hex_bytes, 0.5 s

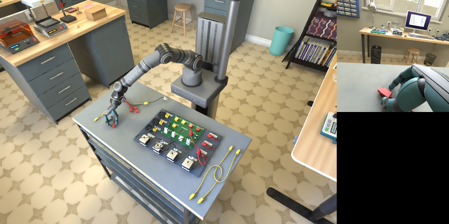R -361 887 743, 23 82 -52, -92 0 -40, 10, tips 13 24 103, 13 57 104, 5 37 58. Base. Camera 1758, -4 73 68, 100 5 0

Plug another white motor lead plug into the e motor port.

8257FF620800800800C1E8008008008008008008017F9802800800800
